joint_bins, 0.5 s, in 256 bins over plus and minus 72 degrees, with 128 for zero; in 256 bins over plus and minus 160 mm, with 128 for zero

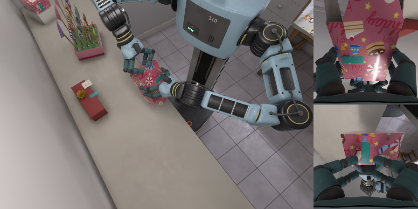R joints 85 52 -68 117 -71 78 66, 407 -65 1115, -2 54 -84, -100 -1 2, 27, tips 19 -22 109, 19 22 109, -19 22 109, -19 -22 109. L joints 72 51 -80 121 -71 38 53, 395 -31 1053, 0 -87 -50, 100 0 0, 112, tips 20 60 131, 19 -68 130, -19 -67 130, -19 61 131. Torso joints 729. Base. Camera 683 261 1680, -31 -30 -90, -67 75 -2

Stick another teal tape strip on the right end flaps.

127 127 127 129 125 126 129 65 128 128 128 128 128 128 128 128 128 128 128 128 128 128 128 128 128 128 128 220 128 128 128 128 128 128 128 128 128 128 128 128 128 128 128 128
